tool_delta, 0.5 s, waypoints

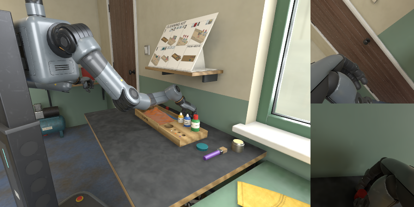R 210 397 990, 2 97 24, 100 0 -9, 14, tips 16 31 123, 25 60 125, 6 61 125, -13 40 61. L -493 254 1233, 12 86 49, -21 50 -84, 25, tips 17 -26 123, 25 -67 124, 6 -67 124, -14 -67 121. Camera 417, 0 29 96, 100 1 0

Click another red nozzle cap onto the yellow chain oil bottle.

R502498482500500500486t504527490i499485494m500486494r500501497 L500500500500500500499t500500500i501499500m500500500r500500500
